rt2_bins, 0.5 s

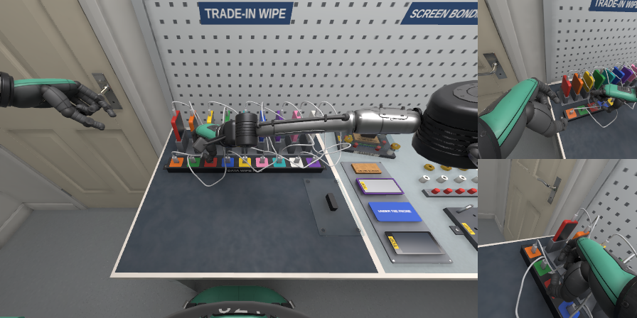R 501 118 95, 6 32 -94, 77 58 25, 16, tips 18 26 106, 17 69 108, 6 44 74, -10 40 66, -21 39 60. L 462 316 251, -3 -62 -78, -100 0 4, 21, tips 15 -22 124, 15 -72 125, 7 -44 74, -10 -40 66, -21 -39 59. Base. Head 0 43. Camera 118 0 490, 67 0 -74, 0 -100 0

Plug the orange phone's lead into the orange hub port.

0 125 124 156 128 128 128 213 128 128 128 128 128 128 128 128 128 128 128 128 128 128 128 128 128 128 128 128 128 201 128 128 128 128 128 128 128 128 128 128 128 128 128 128 128 128 128 128 128 128
